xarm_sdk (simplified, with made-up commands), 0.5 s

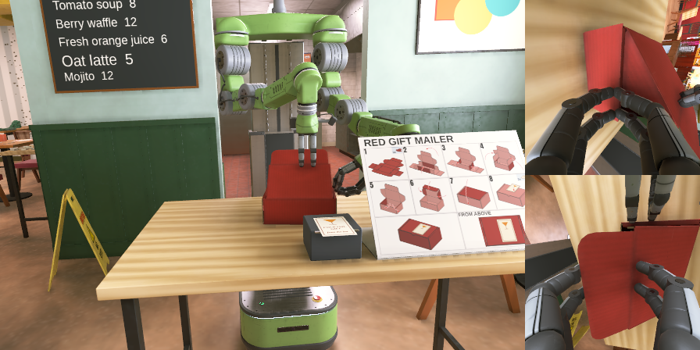R 426 28 179, -22 4 -97, 95 -20 -23, 68, tips 18 -42 147, 18 42 147, -18 41 147, -18 -39 147. L 486 118 83, -16 -76 -63, -14 -62 77, 0, tips 18 7 147, 18 -5 146, -18 -2 144, -18 11 148. Base. Camera 1498 -201 368, -97 7 -22, 8 100 -4
right.set_servo_cartesian([426.4, 28.0, 179.2, -166.8, 0.1, 78.4])
right.set_gripper_position(457)
right.move_thumb(18.4, -42.3, 146.5)
right.move_index(18.4, 41.6, 146.9)
right.move_middle(-18.4, 41.2, 146.7)
right.move_ring(-18.4, -39.1, 146.9)
left.set_servo_cartesian([485.7, 118.3, 82.9, 129.2, -0.3, -12.1])
left.set_gripper_position(0)
left.move_thumb(18.2, 7.2, 147.2)
left.move_index(18.4, -4.9, 145.8)
left.move_middle(-18.4, -1.7, 143.9)
left.move_ring(-18.4, 10.9, 148.1)
base.move(0.0, 0.0, 0.0)

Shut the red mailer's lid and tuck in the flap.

right.set_servo_cartesian([424.5, 28.8, 171.4, -179.3, 0.1, 78.0])
right.set_gripper_position(522)
right.move_thumb(18.4, -47.8, 146.5)
right.move_index(18.4, 47.4, 146.8)
right.move_middle(-18.4, 48.3, 146.3)
right.move_ring(-18.4, -47.9, 146.9)
left.set_servo_cartesian([483.9, 114.6, 72.9, 130.0, 0.1, -11.9])
left.set_gripper_position(2)
left.move_thumb(18.3, -0.7, 144.1)
left.move_index(18.4, 1.4, 143.1)
left.move_middle(-18.4, 1.0, 142.7)
left.move_ring(-18.4, -4.9, 142.5)
base.move(0.1, 0.0, 0.0)
